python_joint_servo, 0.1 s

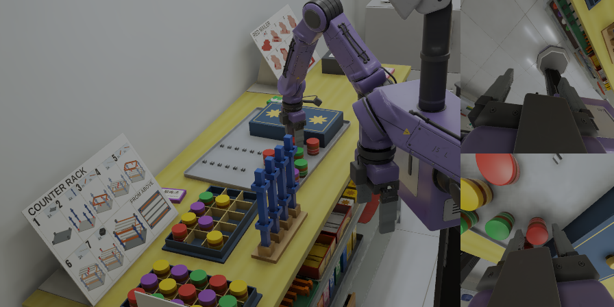R joints 157 21 -58 124 27 -32 -77, 238 -548 50, 0 0 -100, 15 -99 0, 60. L joints 169 71 52 120 7 -145 105, 332 302 347, 0 0 -100, -1 -100 0, 94. Torso joints 739. Base. Camera 739 1169 1035, -14 -86 -49, -97 21 -11
right.servo_j([2.743, 0.364, -1.009, 2.162, 0.479, -0.565, -1.352])
right.gripper.move(0.060)
left.servo_j([2.946, 1.238, 0.900, 2.088, 0.114, -2.536, 1.840])
left.gripper.move(0.094)
torso.move(0.739)
base.move(0.000, 0.000, 0.000)

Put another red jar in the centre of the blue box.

right.servo_j([2.743, 0.364, -1.010, 2.162, 0.479, -0.565, -1.353])
right.gripper.move(0.020)
